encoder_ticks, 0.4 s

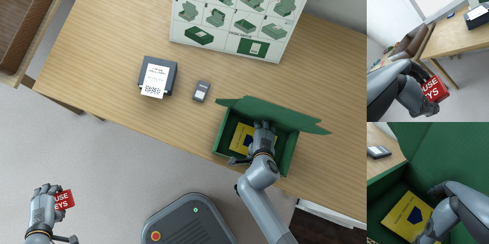R joints -40 14 -3 112 -24 -50 66, 297 -431 812, 2 -3 -100, 62 -78 4, 96, tips 17 -17 120, 29 110 122, 6 110 123, -18 110 119. L joints -8 48 -33 123 9 -51 37, 466 199 913, 8 -3 -100, -96 26 -8, 50, tips 16 -12 124, 26 -78 125, 6 -79 125, -15 -79 121. Torso joints 779. Base. Camera 336 -167 1888, 14 -8 -99, -54 -84 0
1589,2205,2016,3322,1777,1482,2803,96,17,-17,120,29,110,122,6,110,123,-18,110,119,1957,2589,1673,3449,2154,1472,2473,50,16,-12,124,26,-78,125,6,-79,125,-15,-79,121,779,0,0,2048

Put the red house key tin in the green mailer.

1519,2221,2004,3489,1802,1386,2771,96,17,-18,120,29,109,121,6,110,123,-18,110,119,1956,2590,1674,3451,2155,1471,2474,35,18,-33,121,27,-67,124,6,-71,123,-18,-78,121,779,0,0,2048
